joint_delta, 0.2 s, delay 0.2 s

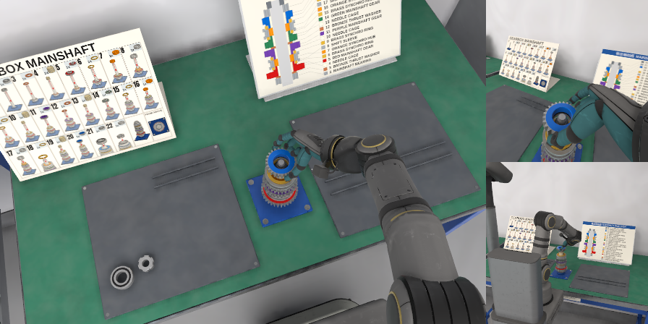R joints 10 8 -11 120 71 47 -57, 482 14 197, 0 62 -78, 100 1 1, 41, tips 11 2 105, 12 73 105, 5 38 53. Torso joints 507. Base. Camera 151 165 983, 41 -9 -91, -31 -95 -5

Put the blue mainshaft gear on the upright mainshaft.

R506535506517552487430485t504525499i502474496m500500500
